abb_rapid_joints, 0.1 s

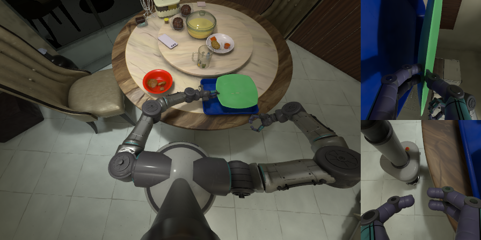R joints 164 63 -9 96 -27 -73 -18, 260 -320 850, -10 57 -82, 99 10 -4, 13, tips 0 -12 84, 8 12 85, -8 12 84. L joints 77 -1 81 53 1 -18 77, 440 -169 833, 27 -94 -21, 3 -21 98, 0, tips 0 5 95, 8 -3 96, -8 -3 95. Torso joints 204. Camera 36 5 1417, 36 3 -93, 9 -100 0
T_ROB_R: MoveAbsJ [164.1,62.9,-9.2,96.1,-27.2,-72.8,-18.1], vmax, fine, tool0;
T_ROB_R: g_MoveTo 13.1;
T_ROB_R: Set_thumb [0.0,-12.4,84.1];
T_ROB_R: Set_index [7.6,11.7,85.0];
T_ROB_R: Set_middle [-7.6,12.2,84.3];
T_ROB_L: MoveAbsJ [76.9,-1.3,81.0,52.6,1.3,-18.1,77.3], vmax, fine, tool0;
T_ROB_L: g_MoveTo 0.0;
T_ROB_L: Set_thumb [0.0,5.3,95.4];
T_ROB_L: Set_index [7.6,-3.1,95.6];
T_ROB_L: Set_middle [-7.6,-3.1,95.4];
Set_torso [203.6];

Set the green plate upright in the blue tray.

T_ROB_R: g_MoveTo 13.5;
T_ROB_R: Set_index [7.6,12.4,84.3];
T_ROB_R: Set_middle [-7.6,12.3,84.3];
T_ROB_L: MoveAbsJ [76.5,-1.4,81.3,52.2,1.2,-18.3,76.9], vmax, fine, tool0;
T_ROB_L: Set_thumb [0.0,-23.8,67.3];
T_ROB_L: Set_index [7.6,21.2,77.7];
T_ROB_L: Set_middle [-7.6,20.9,78.4];
